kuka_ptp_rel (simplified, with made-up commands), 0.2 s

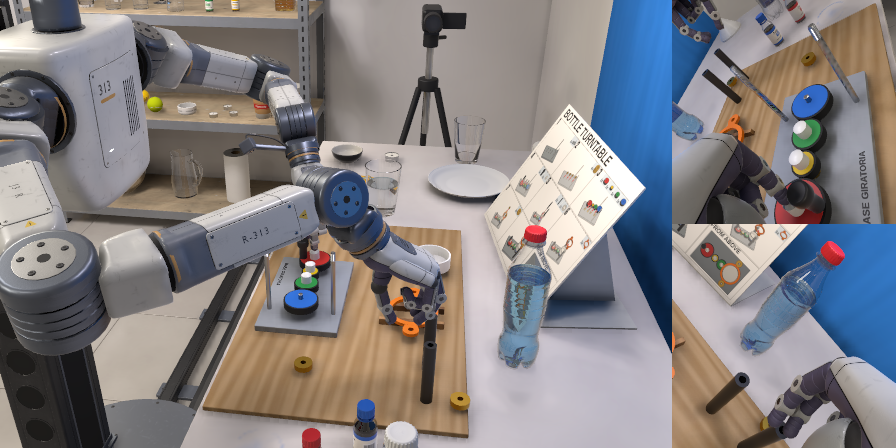R joints 71 54 -70 98 64 -62 27, 618 -240 153, 0 0 -100, 95 32 0, 21, tips 15 28 124, 24 65 125, 6 65 125, -10 40 66, -21 39 60. L joints 57 53 -75 126 60 -53 12, 427 86 79, 2 -4 -100, -49 87 -4, 16, tips 15 -26 124, 15 -69 127, 7 -43 74, -10 -40 66, -21 -40 59. Torso joints 643. Camera 632 -1004 689, -13 88 -46, 99 14 0

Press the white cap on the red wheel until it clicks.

R: PTP_REL {A1 -0.05, A2 0.42, A3 0.07, A4 0.67, A5 -0.11, A6 0.01, A7 0.29}
R: GRIP(21.7)
L: PTP_REL {A1 1.11, A2 -0.23, A3 0.80, A4 1.35, A5 0.60, A6 -1.72, A7 1.23}
L: GRIP(14.9)
L: SET_index({index_x -0.2, index_y -0.6, index_z -1.4})
